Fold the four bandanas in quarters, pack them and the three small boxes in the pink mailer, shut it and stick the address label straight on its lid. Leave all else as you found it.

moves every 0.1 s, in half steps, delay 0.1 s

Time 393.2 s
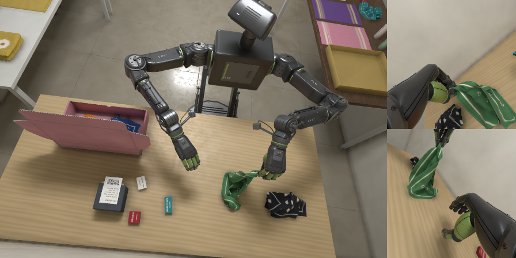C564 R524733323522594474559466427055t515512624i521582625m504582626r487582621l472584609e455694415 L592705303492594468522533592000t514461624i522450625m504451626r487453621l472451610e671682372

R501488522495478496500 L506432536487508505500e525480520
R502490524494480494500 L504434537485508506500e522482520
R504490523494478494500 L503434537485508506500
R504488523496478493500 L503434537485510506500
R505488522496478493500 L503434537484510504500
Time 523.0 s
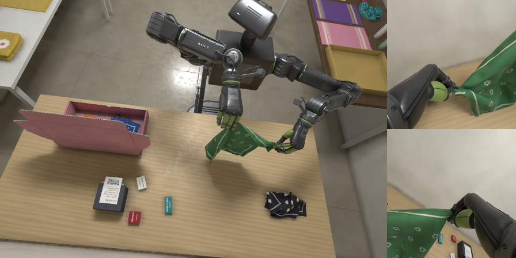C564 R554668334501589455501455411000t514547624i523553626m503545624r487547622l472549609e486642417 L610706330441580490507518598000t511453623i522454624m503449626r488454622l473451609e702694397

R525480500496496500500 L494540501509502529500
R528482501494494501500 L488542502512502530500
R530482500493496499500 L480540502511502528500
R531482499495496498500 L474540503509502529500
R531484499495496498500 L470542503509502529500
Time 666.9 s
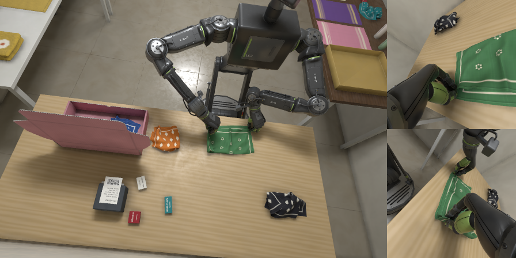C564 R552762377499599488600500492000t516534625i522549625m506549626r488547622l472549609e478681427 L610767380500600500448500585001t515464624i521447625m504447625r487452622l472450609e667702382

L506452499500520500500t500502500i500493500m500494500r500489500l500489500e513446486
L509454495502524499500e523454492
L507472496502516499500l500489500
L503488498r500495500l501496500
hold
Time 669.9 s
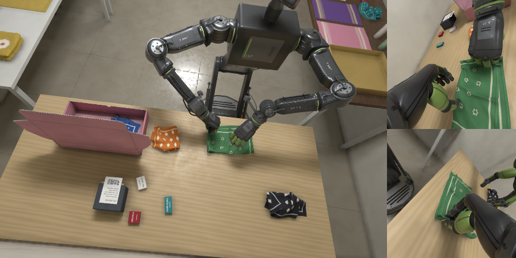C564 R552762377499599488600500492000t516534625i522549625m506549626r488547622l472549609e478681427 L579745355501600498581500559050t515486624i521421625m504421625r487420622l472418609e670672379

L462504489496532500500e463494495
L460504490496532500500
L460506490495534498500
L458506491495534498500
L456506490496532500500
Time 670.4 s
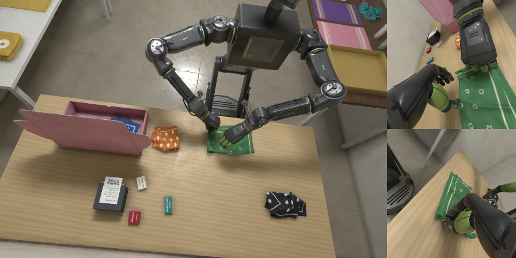C564 R552762377499599488600500492000t516534625i522549625m506549626r488547622l472549609e478681427 L567746351502600493595501532050t515486624i521421625m504421625r487420622l472418609e659673378

L454510491496534500500
L453512494495534498500
L451512495493534499500
L453512494493532499500
L463510495496526500500
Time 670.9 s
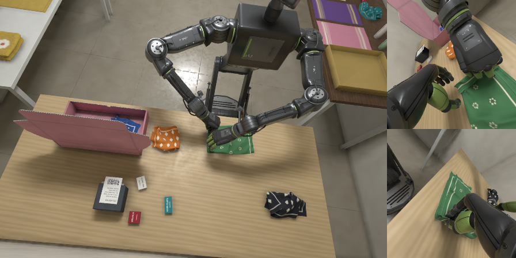C564 R552762377499599488600500492000t516534625i522549625m506549626r488547622l472549609e478681427 L555750349500599489600500504050t515486624i521421625m504421625r487420622l472418609e649682378

L477506499497518499500e465534510
L489502501
L499500503498502501500
hold
hold
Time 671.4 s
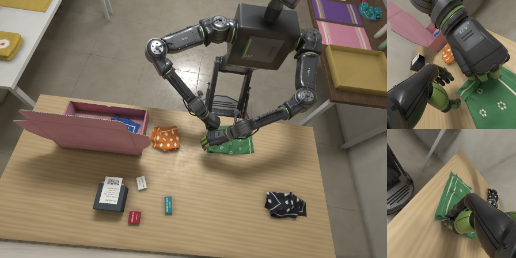C564 R552762377499599488600500492000t516534625i522549625m506549626r488547622l472549609e478681427 L550752348499599488600500493050t515486624i521421625m504421625r487420622l472418609e641689380

hold
L501498502
hold
hold
L502502503
L502512503
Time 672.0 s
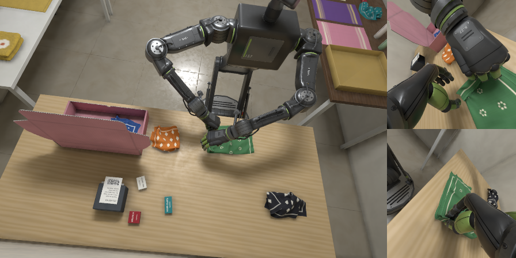C564 R552762377499599488600500492000t516534625i522549625m506549626r488547622l472549609e478681427 L550752348499599488600500493050t515486624i521421625m504421625r487420622l472418609e641689380

L501522502e492530507
L499530503e489536509
L499534503
L499534503
L499530503
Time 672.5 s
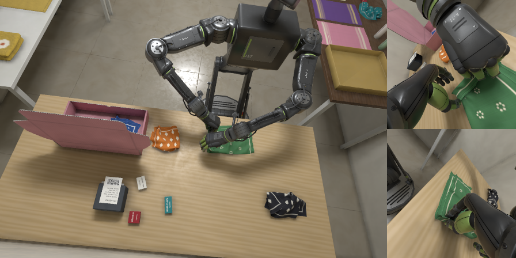C564 R552762377499599488600500492000t516534625i522549625m506549626r488547622l472549609e478681427 L550760348499599488600500493050t515486624i521421625m504421625r487420622l472418609e640697382

L499522503
L501512502
hold
hold
hold
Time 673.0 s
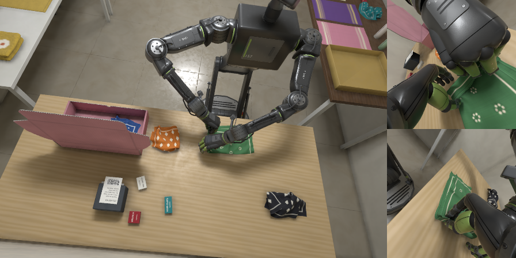C564 R552762377499599488600500492000t516534625i522549625m506549626r488547622l472549609e478681427 L549765348499599488600500493050t515486624i521421625m504421625r487420622l472418609e638699383

hold
hold
L504496503
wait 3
Lt500494500i500505500m500505500r500505500l500506500
hold
Li500505500m500505500r500505500l500506500
Lt500496500i500505500m500505500r500506500l500506500
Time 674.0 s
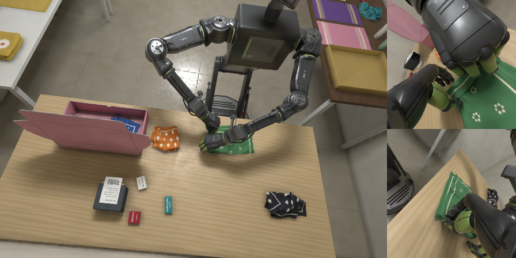C564 R552762377499599488600500492000t516534625i522549625m506549626r488547622l472549609e478681427 L549764348499599488600500493041t515481624i521425625m504425625r487425622l472423609e639699383

Lt500496500i500505500m500505500r500506500l500506500
Li500505500m500505500r500506500l500506500
Lt500496500i500505500m500505500r500506500l500505500
Lt500496500i500505500m500505500r500506500l500505500
Lt500496500i500505500m500505500r500506500l501505500
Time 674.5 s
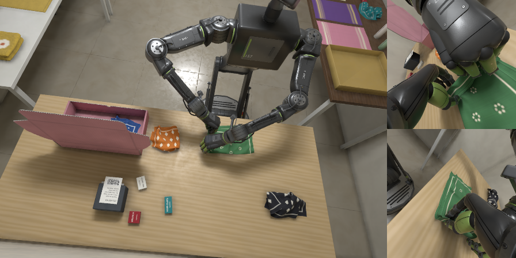C564 R552762377499599488600500492000t516534625i522549625m506549626r488547622l472549609e478681427 L549764348499599488600500493030t515477624i521432625m504432625r487433622l472431609e639699383

Lt500496500i500505500m500505500r500506500l501505500
Lt500496500i500505500m500505500r500506500l500505500
Lt500495500i500506500m500505500r500506500l500504500
Lt500495500i500506500m500505500r500506500l500504500
Lt500495500i500506500m500505500r500506500l500505500
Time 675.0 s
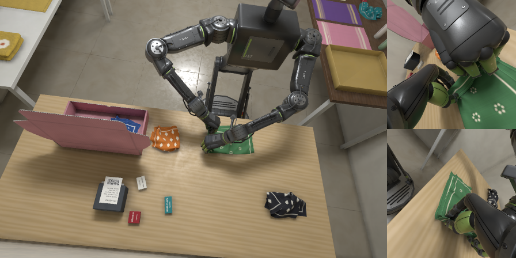C564 R552762377499599488600500492000t516534625i522549625m506549626r488547622l472549609e478681427 L549764348499599488600500493014t515470624i521441626m504440625r487443622l472439609e639699383

Lt500495500i500506500m500505500r501506500
Lt500495500i500506500m500505500r501506499l500505500
Lt500495500i500506499m500505500r500505499l500505500
Lt500495500i500507498m499505500l500505500
Lt500494500m500506500r500502500l500505500
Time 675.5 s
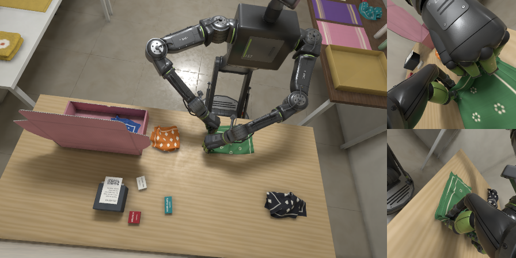C564 R552762377499599488600500492000t516534625i522549625m506549626r488547622l472549609e478681427 L549764348499599488600500493001t515464625i521449626m504447626r487452621l472447609e639699383

Lm500506499
Lt501485495i499508497m500505497
Lt502474489i498515494m501508495
Lt503467484i498519491m501510494
hold
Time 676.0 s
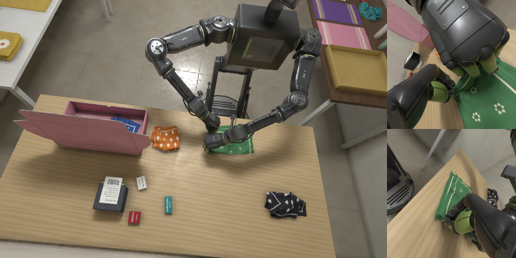C564 R552762377499599488600500492000t516534625i522549625m506549626r488547622l472549609e478681427 L549764348499599488600500493000t515463625i519448626m504450626r488453621l472451609e639699383

hold
Lt504468485
hold
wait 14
R505488502 L505486502
R510476501502500499500 L510474501503500501500
